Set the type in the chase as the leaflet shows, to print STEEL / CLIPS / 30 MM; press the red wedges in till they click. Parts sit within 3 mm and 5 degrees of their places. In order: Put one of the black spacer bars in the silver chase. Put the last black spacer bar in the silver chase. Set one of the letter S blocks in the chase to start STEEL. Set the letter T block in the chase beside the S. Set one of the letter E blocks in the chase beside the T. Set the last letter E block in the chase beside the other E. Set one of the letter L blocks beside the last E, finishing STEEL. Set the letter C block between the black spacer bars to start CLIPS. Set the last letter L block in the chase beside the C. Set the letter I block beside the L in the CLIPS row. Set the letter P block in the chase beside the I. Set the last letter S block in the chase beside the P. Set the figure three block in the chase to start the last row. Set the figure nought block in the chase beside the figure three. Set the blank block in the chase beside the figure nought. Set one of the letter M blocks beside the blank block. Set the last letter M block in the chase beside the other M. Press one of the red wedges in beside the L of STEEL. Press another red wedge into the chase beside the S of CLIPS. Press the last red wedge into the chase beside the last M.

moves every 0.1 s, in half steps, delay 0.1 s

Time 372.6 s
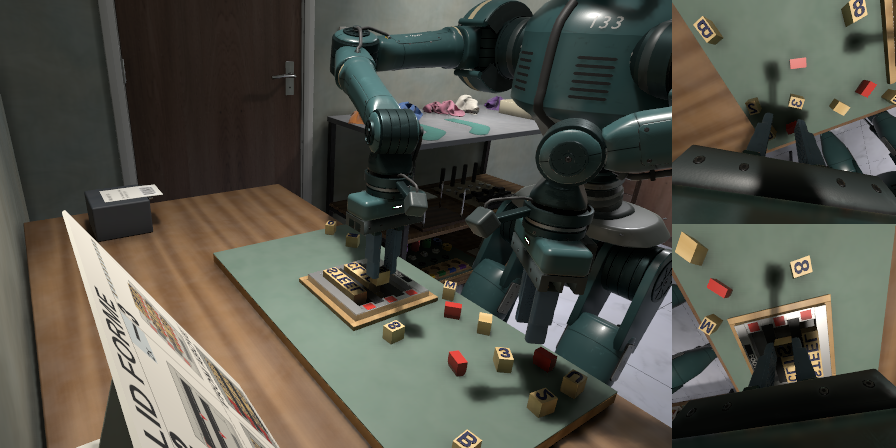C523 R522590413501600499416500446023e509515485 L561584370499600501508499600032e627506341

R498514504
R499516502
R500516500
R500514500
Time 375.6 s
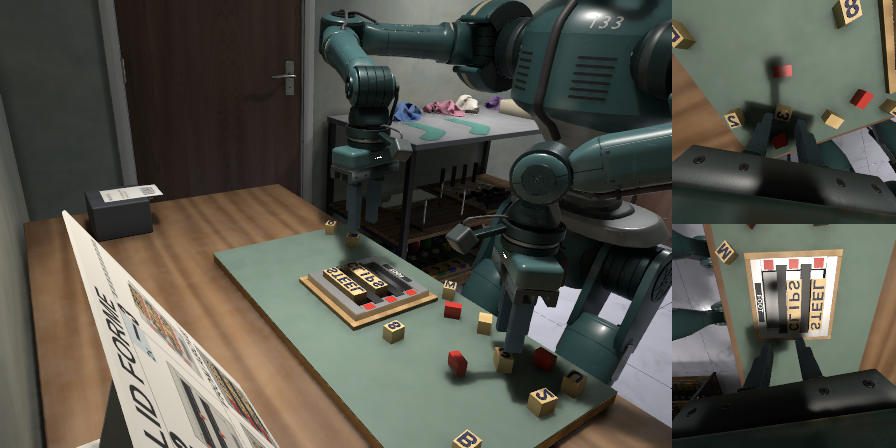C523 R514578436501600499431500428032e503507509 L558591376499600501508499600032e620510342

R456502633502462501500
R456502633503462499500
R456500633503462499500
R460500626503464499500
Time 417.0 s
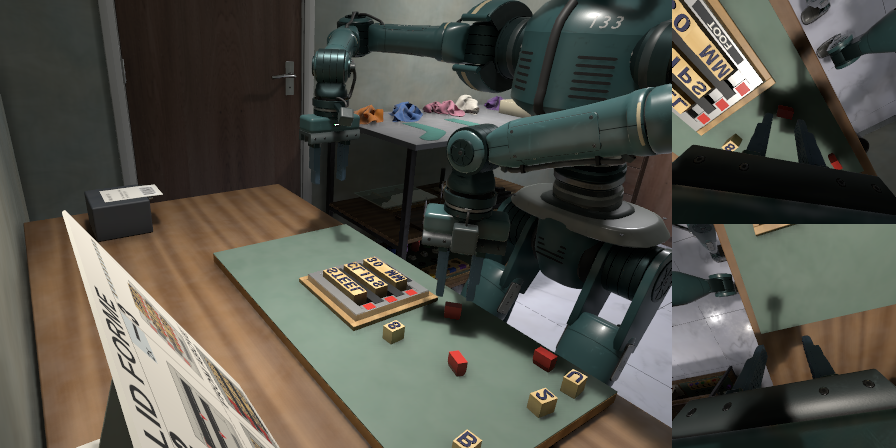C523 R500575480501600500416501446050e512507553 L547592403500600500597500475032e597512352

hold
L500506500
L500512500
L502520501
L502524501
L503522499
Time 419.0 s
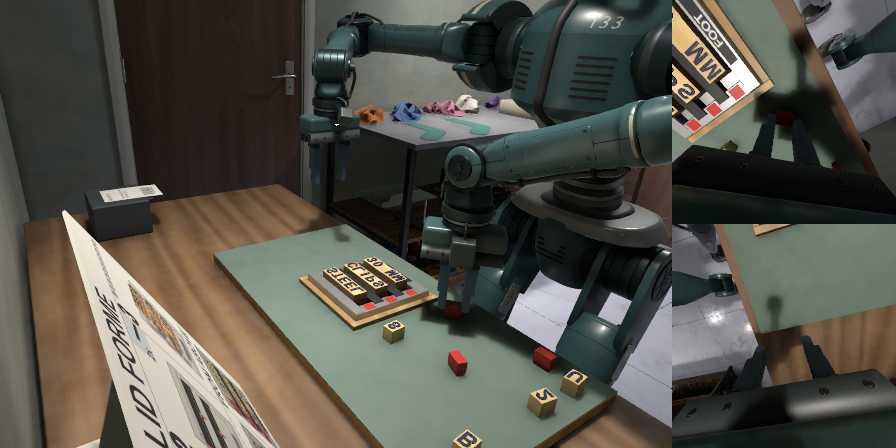C523 R500575480501600500416501446050e512507553 L547596403500600500597500475023e596513353

L488454501501492498500
L472462501501480498500
L444478503500460500500
L421494504499444502500
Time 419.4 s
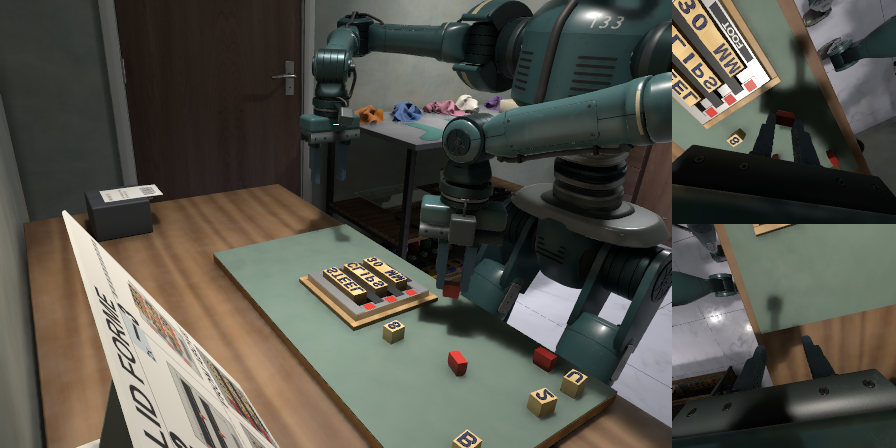C523 R500575480501600500416500446050e512507553 L544588403500600501598500481023e596509353

L407502506499432502500
L402504506499428502500
L409504507499432502500
L421508504499442502500
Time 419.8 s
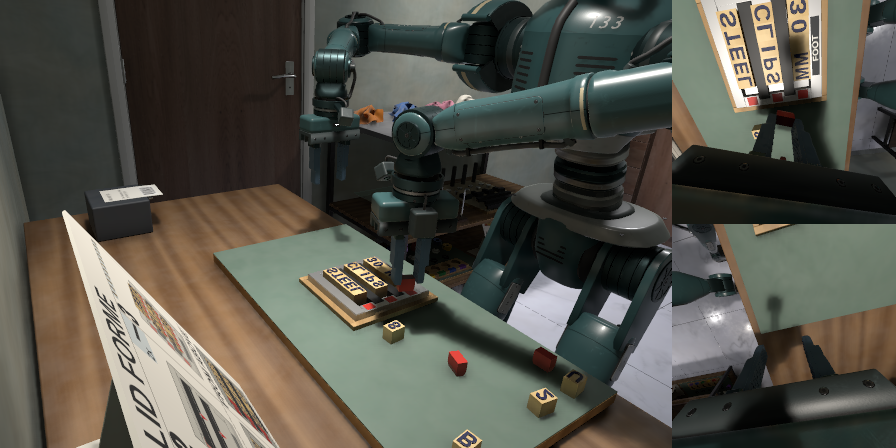C523 R500575480500600500416500446050e512507553 L527587404500600500596500526023e585512361

L446510504499462502500
L470512500499480502500
hold
L496504498
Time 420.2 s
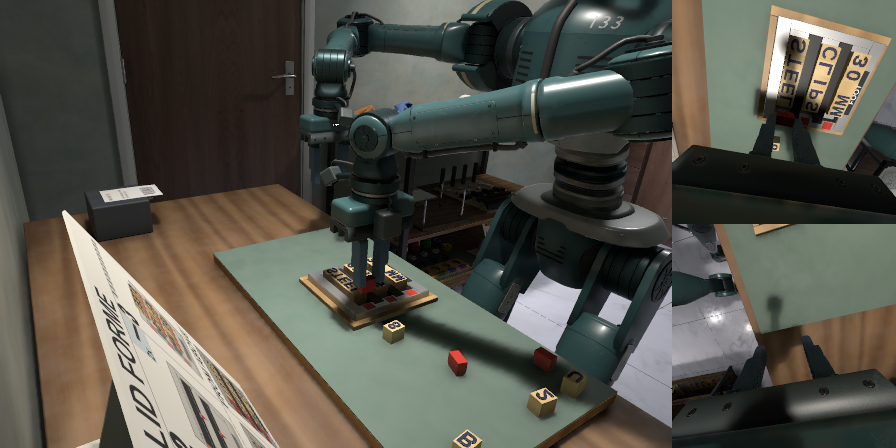C523 R500575480501600500416500446050e512507553 L515589405500600500584500554023e578514369

L500502500
hold
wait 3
L500504500501500498500
L501508503
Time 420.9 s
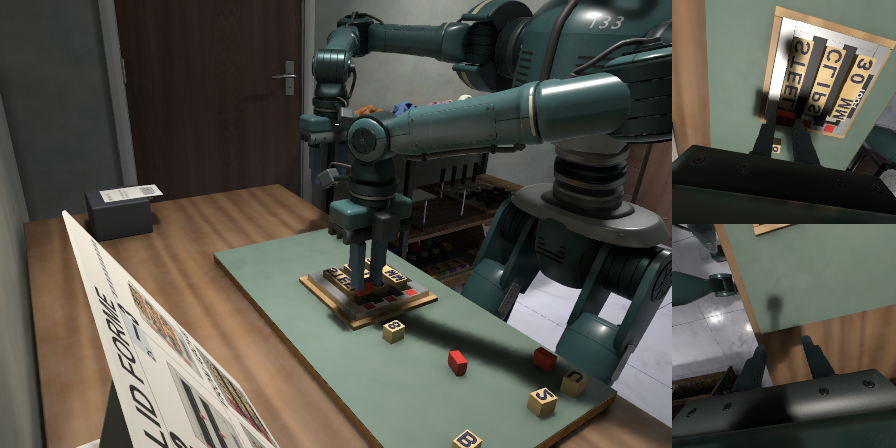C523 R500575480501600500416500446050e512507553 L514589405500600500584500554023e578515369

L501514503
L499516502
L500516500
L500514500
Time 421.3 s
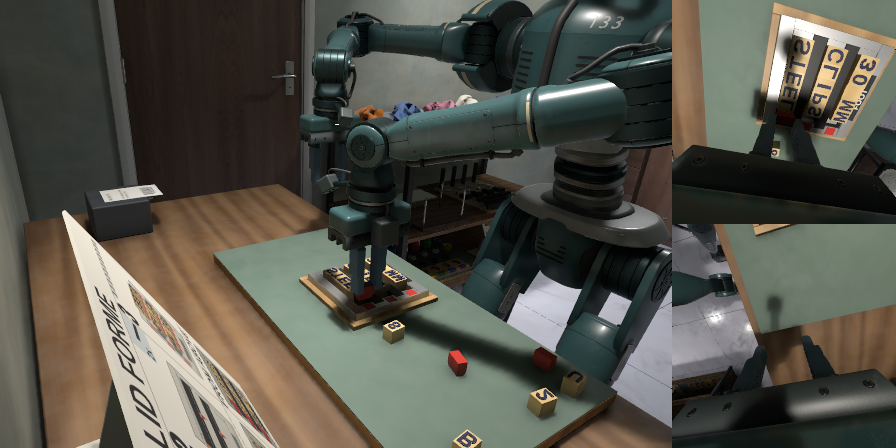C523 R500575480501600500416500446050e512507553 L514592405500600500584499554023e578516370

L500516500
L500516500
L500518500
L500518500e498504504
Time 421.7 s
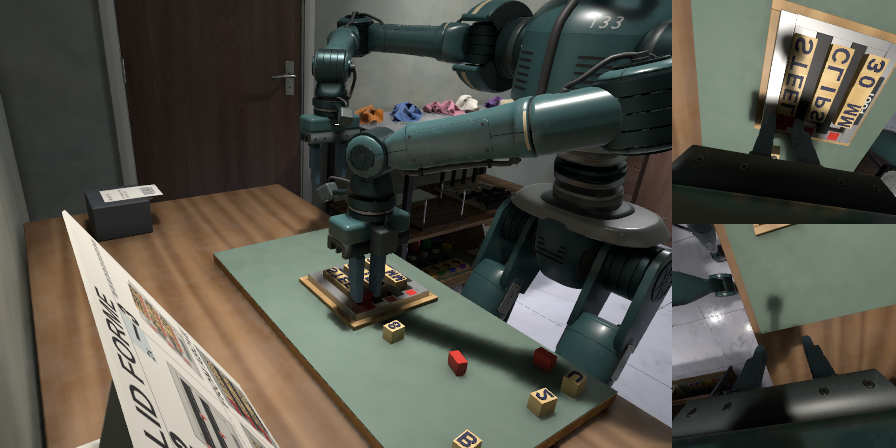C523 R500575480501600500416500446050e512507553 L514595405500600500584499554023e577518371

L500520500e498504504
L500524500
L502524501
hold
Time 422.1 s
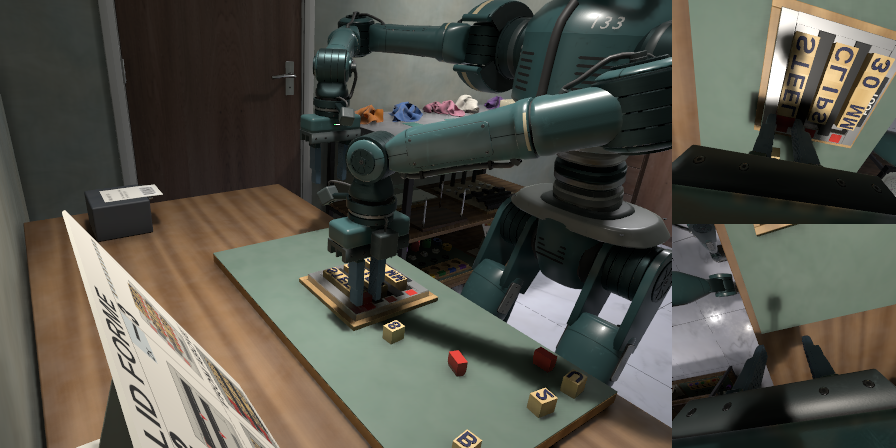C523 R500575480500600500416500446050e512508553 L514596405500600500584500554023e577518371

hold
L502514501
L502506501
L502500501
L502496501
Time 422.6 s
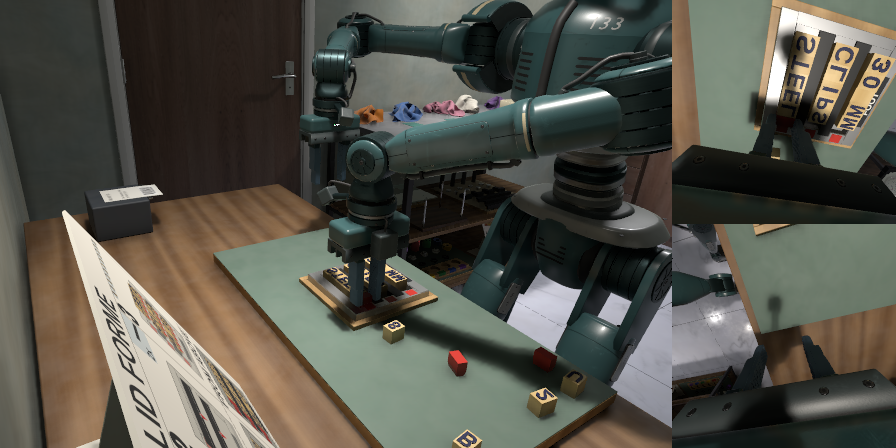C523 R500575480501600500416501446050e512508553 L514596405500600500584500554023e577518371

hold
hold
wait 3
L502494501501500498510
L502494501501500498509
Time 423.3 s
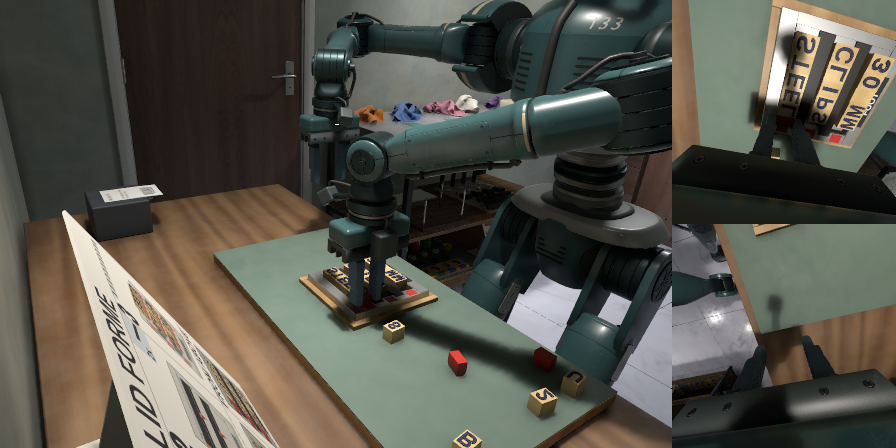C523 R499575480501600500416501446050e512508553 L514596405500600500584500555025e577518371

L500498500
hold
L500498500
L500492500
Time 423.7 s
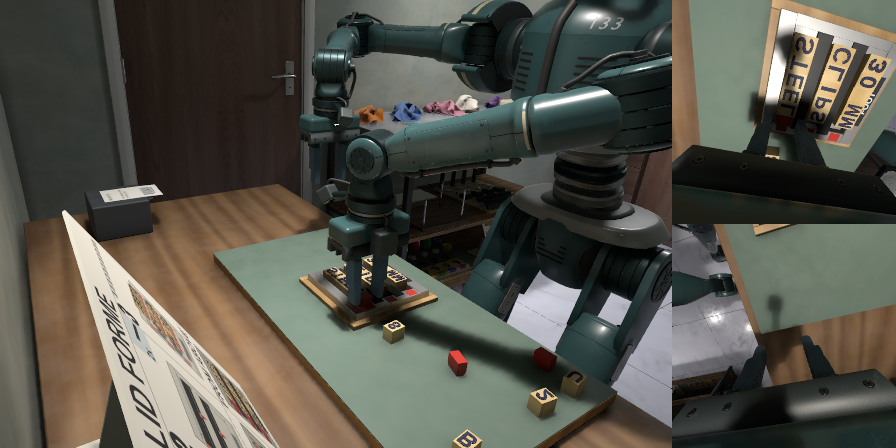C523 R500575480501600500416501446050e512508553 L514595405501600501584499555032e577517371

L501482498
L502470496500498500500
L509470487500486500500
L525480473500468500500
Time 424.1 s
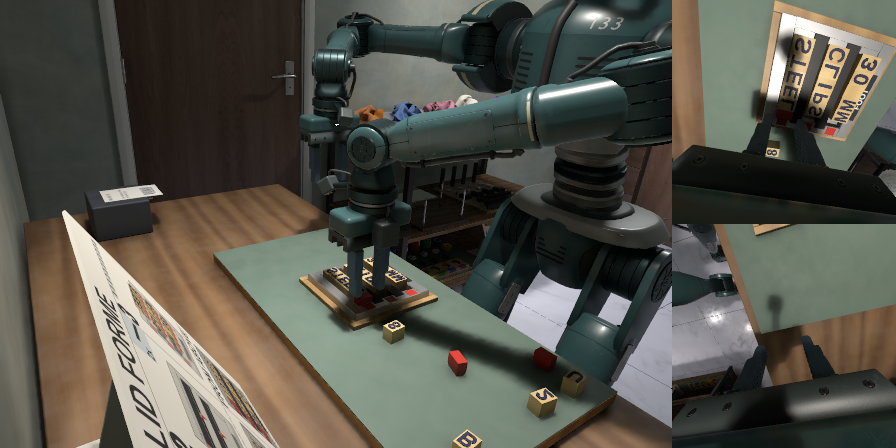C523 R500575480501600500416501446050e512508553 L515591404500600501583499556032e578516370

L545492452499444502500
L564498429499420502500
L576504415500404500500
L580508411502398501500
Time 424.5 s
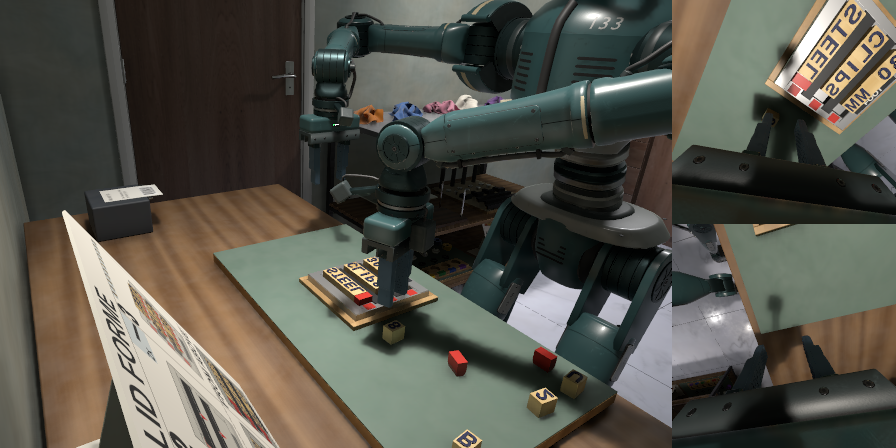C523 R500575480501600500416501446050e512508553 L525589393499600500550500586032e586512360

L576510418500404500500e586490443
Re499492497 L570512426500414500500e574492457
L551510445500434500500
L531508466500460500500
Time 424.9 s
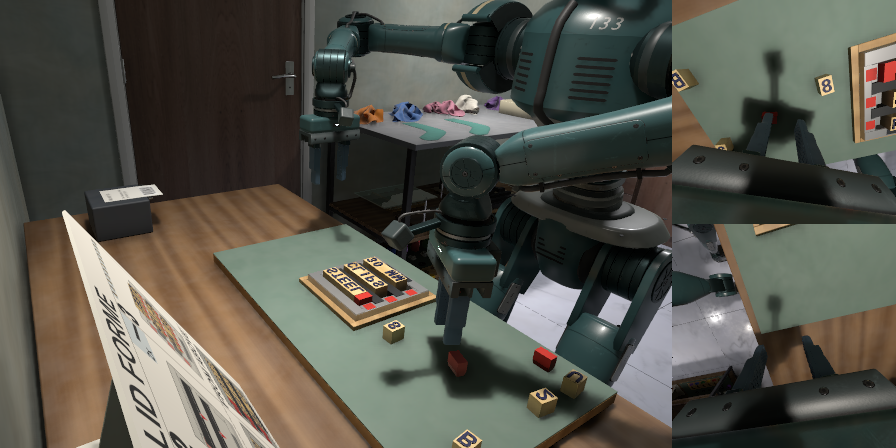C523 R500575480501600500416500446050e512507553 L540591377499600501487499599032e604511348

L515504485500482500500
hold
hold
hold
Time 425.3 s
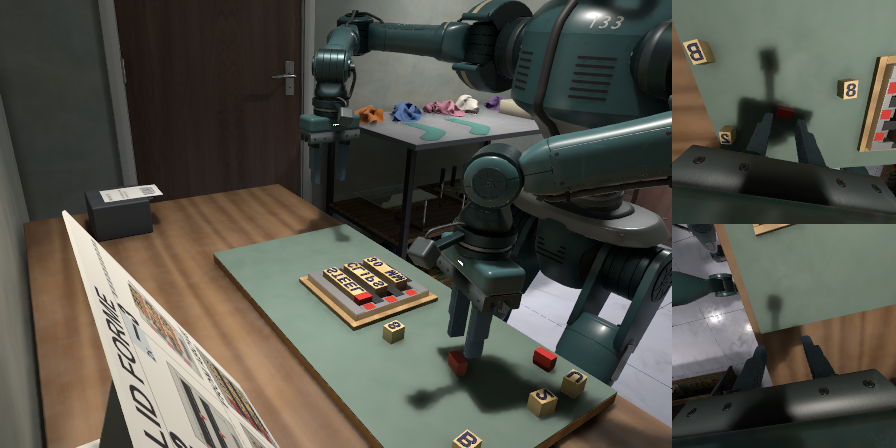C523 R500575480501600500416500446050e512507553 L543592374498600501475499597032e609511346

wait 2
L500506500
L500512500
L500520500
L498522499
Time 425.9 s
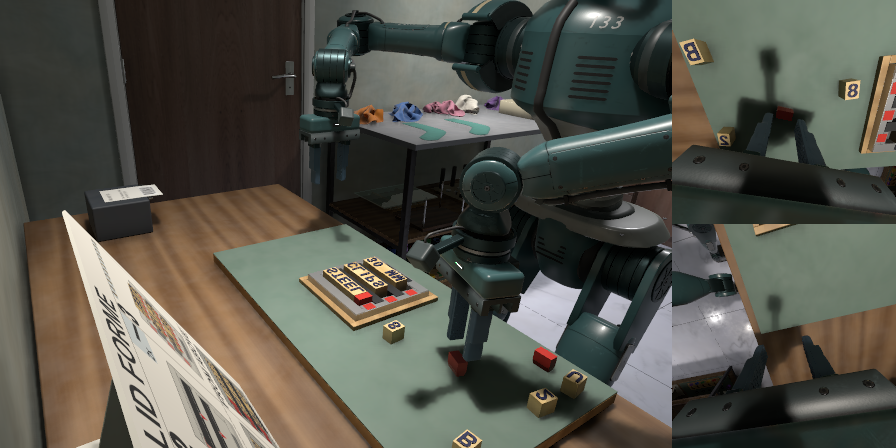C523 R500575480501600500416500446050e512507553 L543593374498600501475499597032e609512346

L500520500
L500516500
hold
L500504500
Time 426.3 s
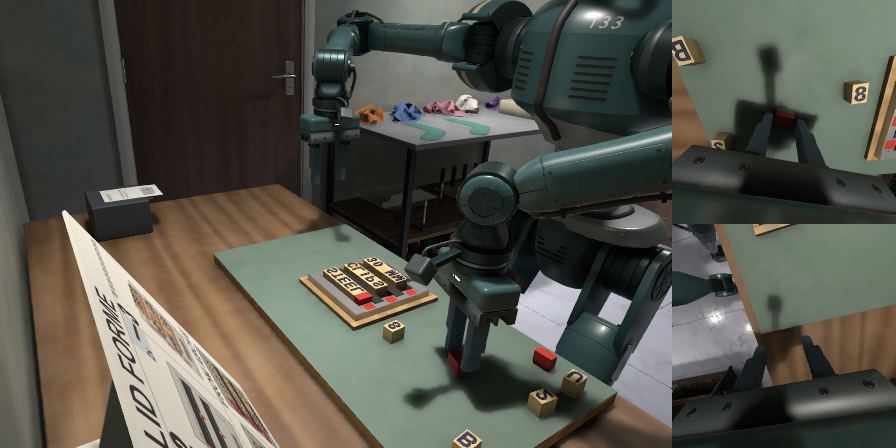C523 R500575480501600500416500446050e512507553 L543597373499600501475499597032e608514346

hold
L500500500498500499482
L500500500
L500500500500500500500
hold
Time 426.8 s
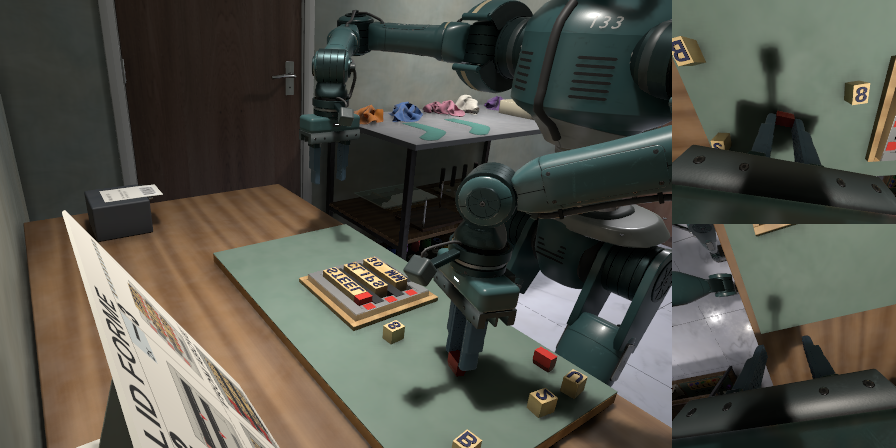C523 R500575480501600500416500446050e512507553 L543597374499600500475500597024e607514347

hold
hold
L500494500
L500486500
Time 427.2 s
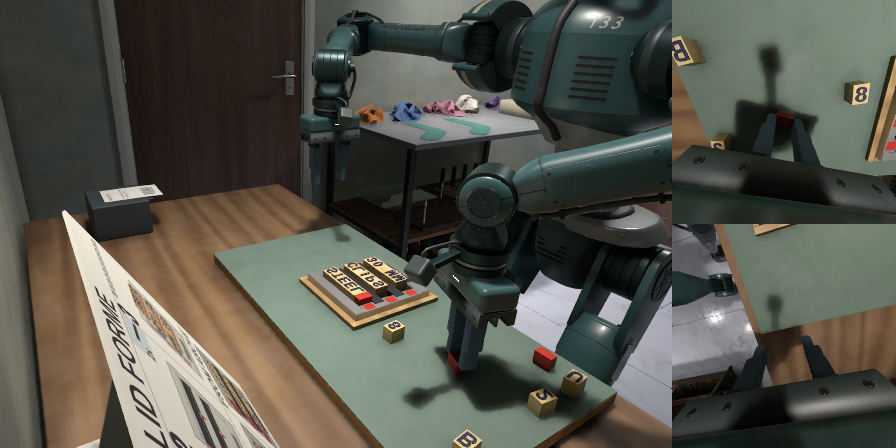C523 R500575480501600500416500446050e512507553 L543597374499600500475499597023e608514346

L500468500
L498456504500502500500
L492454512500510500500
L485464524501522498500
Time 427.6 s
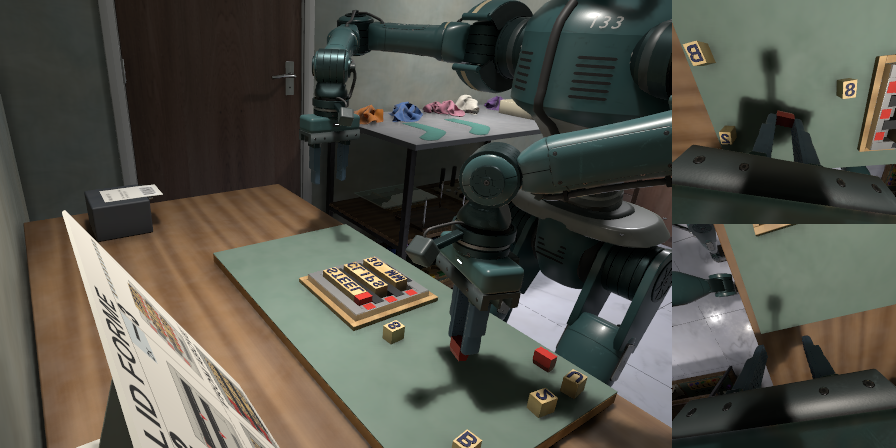C523 R500575480501600500416500446050e512507553 L542590374498600500476499597023e609511346

L476480546501544498500
L463492567500564500500
L456500581500578500500e434500536
L454500584500584500500e428498544
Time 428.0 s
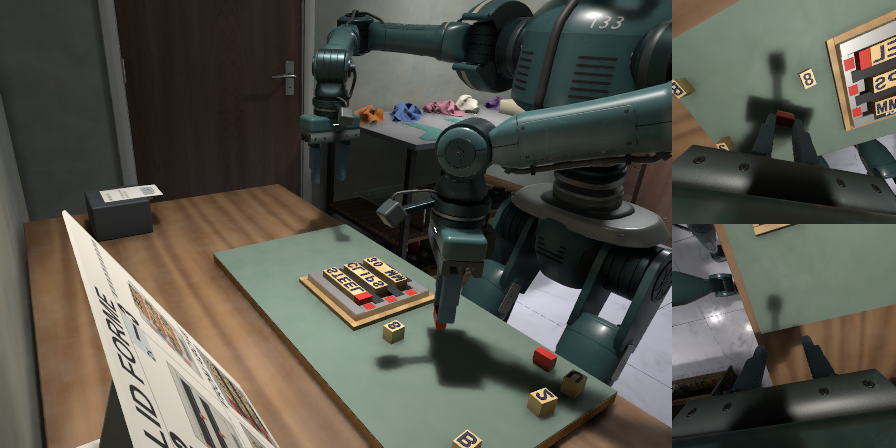C523 R500575480501600500416501446050e512507553 L537587385499600501511500599023e602510349

L453500586500584500500
L451502585502584501500
L458506577502576501500
L464510565500564500500
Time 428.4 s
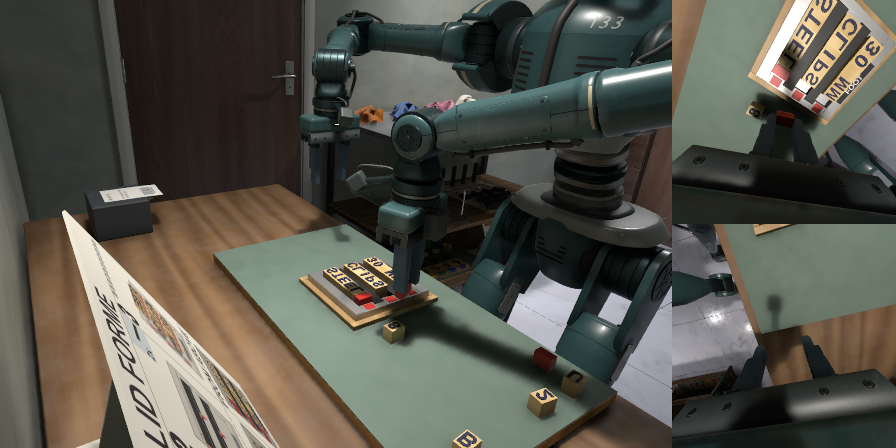C523 R500575480500600500416500446050e512507553 L527587402500600501566499575023e588510359

L477510544500544500500
L488510523500524500500
L495506509
L499504502
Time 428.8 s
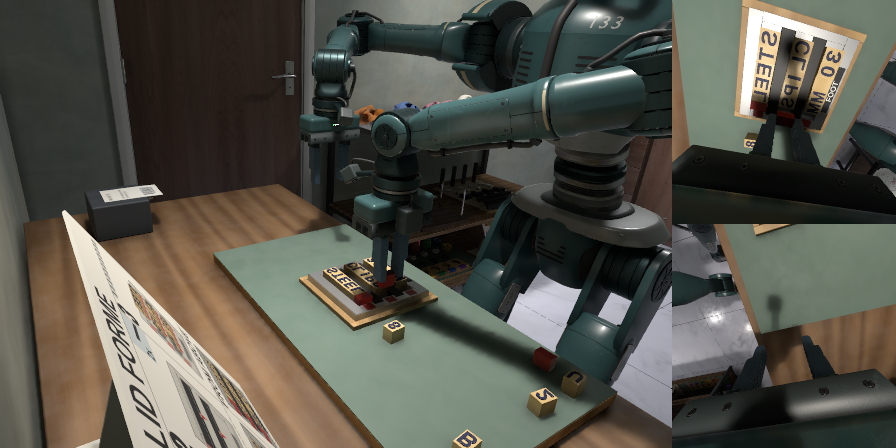C523 R500575480500600500416500446050e512507553 L523589410500600501584499554023e580513366

hold
hold
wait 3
L500502500501500503500
L500506500
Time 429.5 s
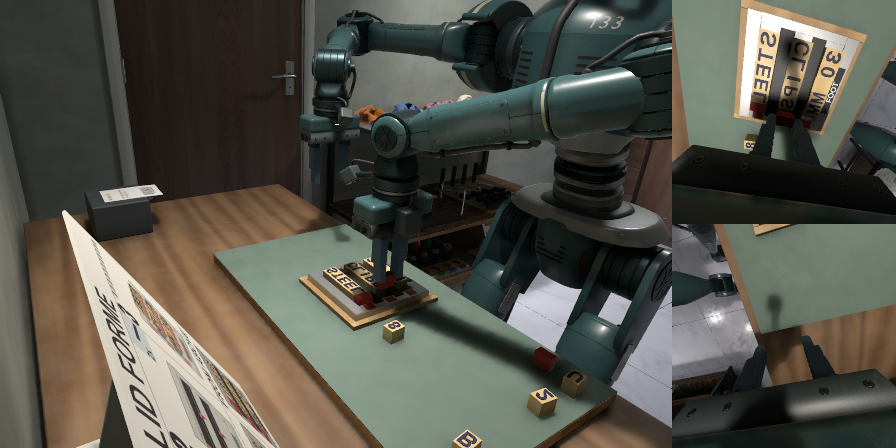C523 R500575480501600500416501446050e512507553 L523589410500600501584499555023e580513366

L500512500
L500516500
L500518500
L500516500
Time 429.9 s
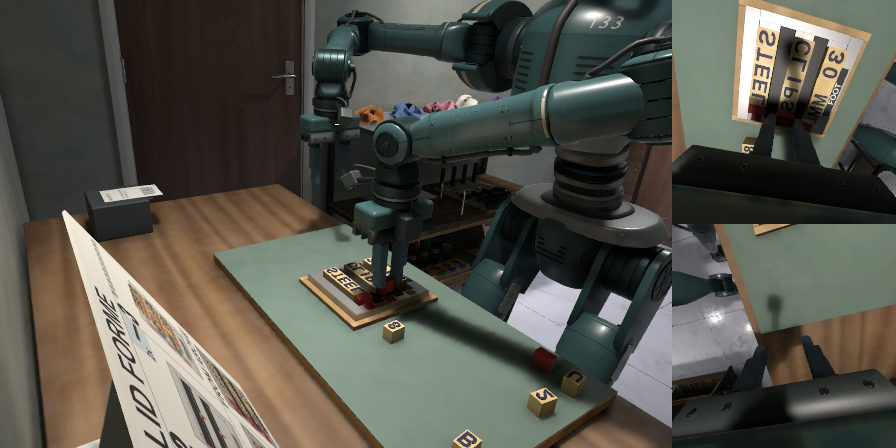C523 R500575480501600500416501446050e512507553 L523592410499600501584500555023e580514366

L500516500
L499516502
L500518500
L500518500
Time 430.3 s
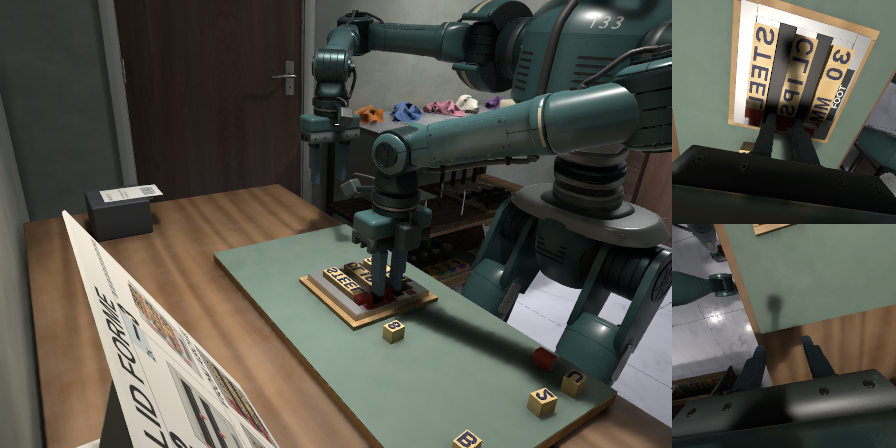C523 R500575480501600500416500446050e512507553 L523595410499600501584500555023e580516367

L500518500
L500524500
L500524500
hold
hold
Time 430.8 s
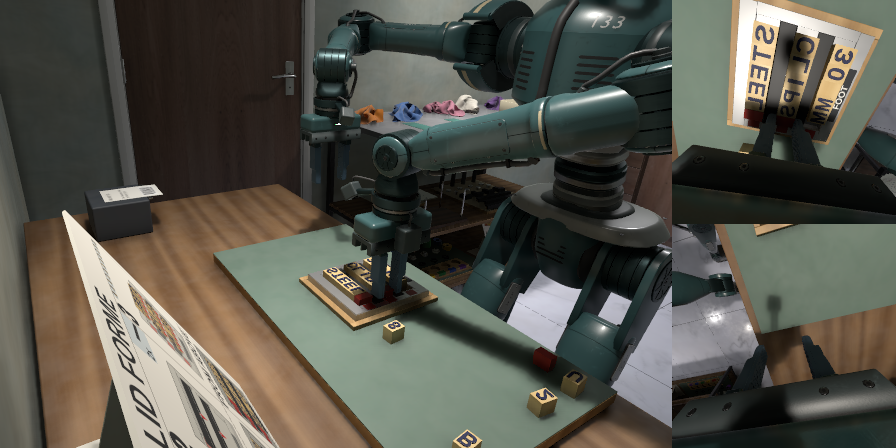C523 R500575480500600500416500446050e512507553 L523596410499600501584501555023e580517367

L500514500
L500506500
L500500500
L500496500
L500494500
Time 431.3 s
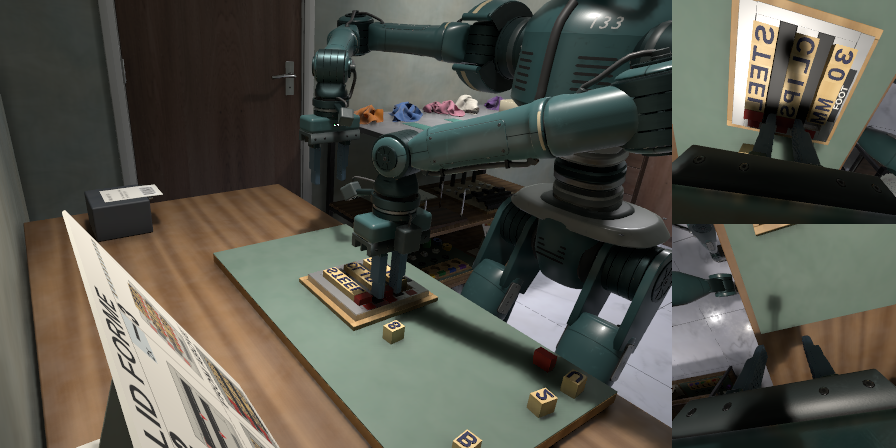C523 R500575480501600500416501446050e512507553 L523596410499600501584500555023e580517367

hold
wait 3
L500494500500500500510
L500494500500500500509
hold
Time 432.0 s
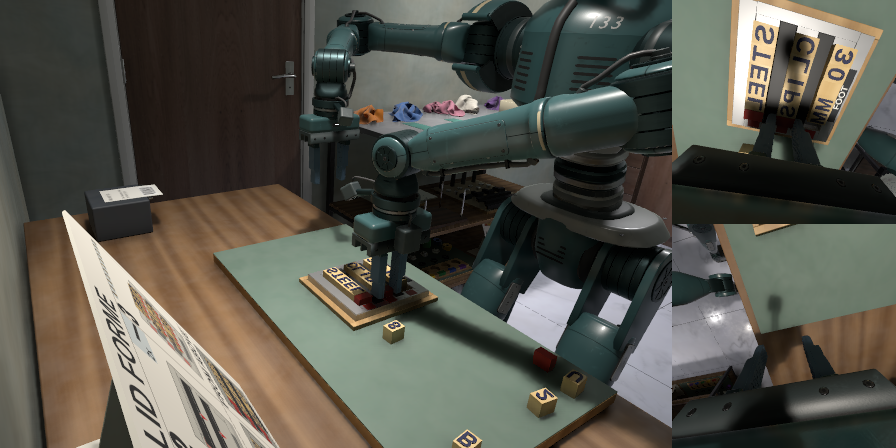C523 R500575480501600500416501446050e512507553 L523596411499600501584500555026e580517367

hold
L500498500
L500492500
L502482501500502500500
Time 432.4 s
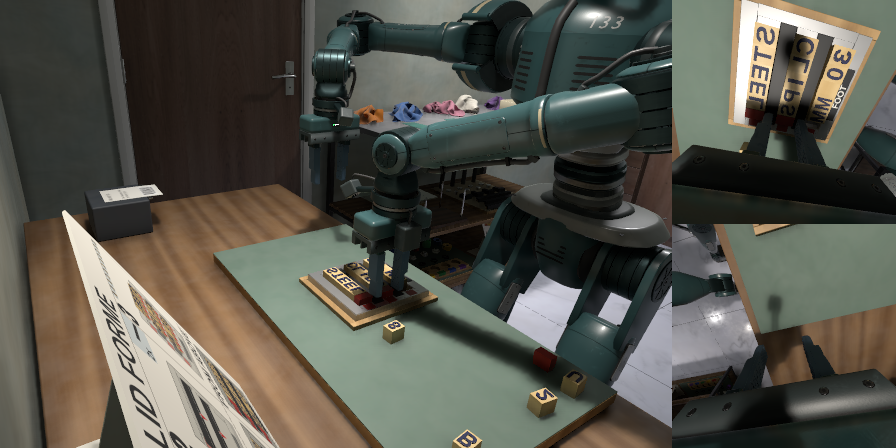C523 R500575480501600500416501446050e512507553 L523595410499600501584500555032e580516367

L504472497
L514470489500514500500
L533480476500532500500
L558492458498554499500
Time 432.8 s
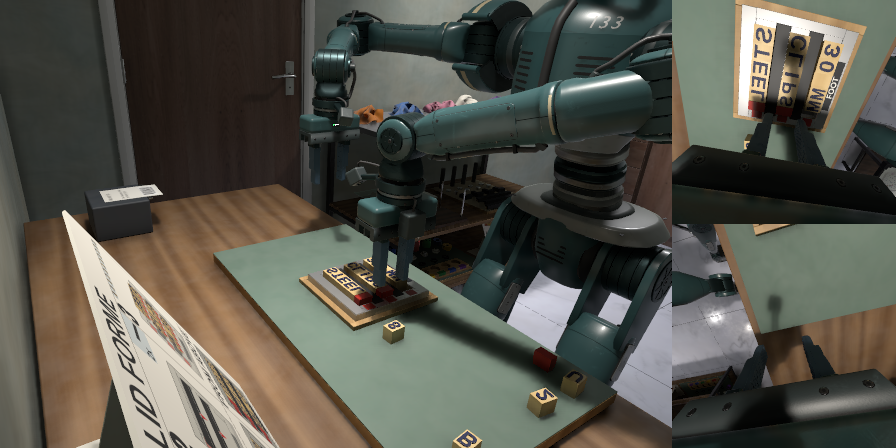C523 R500575480501600500416501446050e512507553 L525589409499600501588501548032e582513365

L581498440499576497500
L598500429499590497500
L605502424501598498500e599482434
Re500498500 L605504424501598498500e606482443
